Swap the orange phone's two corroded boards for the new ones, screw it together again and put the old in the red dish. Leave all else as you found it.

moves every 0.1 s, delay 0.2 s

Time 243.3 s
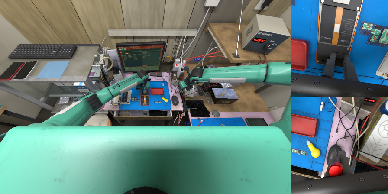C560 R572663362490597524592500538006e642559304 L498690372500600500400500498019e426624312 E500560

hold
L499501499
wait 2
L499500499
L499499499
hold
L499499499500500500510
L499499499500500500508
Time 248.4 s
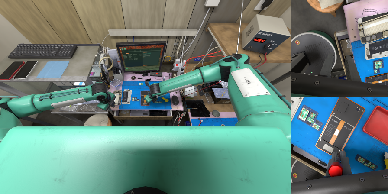C560 R511681346485597518576500565006e599579332 L445662322500600500542500591027e360592287 E500560

R501501499
hold
R501500499
hold
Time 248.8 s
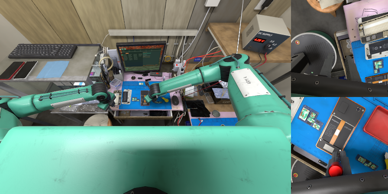C560 R511681346485597518576500565006e599579332 L445662322500600500542500591027e360592287 E500560

hold
R500498500
R500497500
R500499500
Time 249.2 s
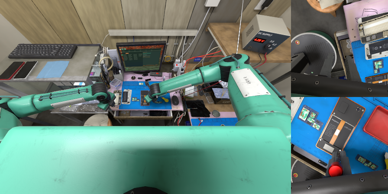C560 R511681346485597518576500565006e599579332 L445662322500600500542500591027e360592287 E500560

R501501499
hold
R501500499
hold
